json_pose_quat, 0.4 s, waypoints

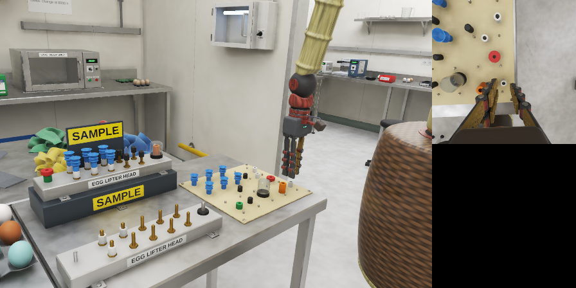R 486 -33 917, -1 0 -100, 7 -100 0, 27. Base. Camera -159 793 1319, 75 -59 -31, -60 -80 5
{"arm": {"position": [0.486, -0.033, 0.917], "rotation": [0.000, -0.999, -0.033, 0.005], "gripper": 0.027}, "base": [0.000, 0.000, 0.000]}

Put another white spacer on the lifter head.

{"arm": {"position": [0.486, -0.033, 0.882], "rotation": [0.000, -0.999, -0.033, 0.004]}}
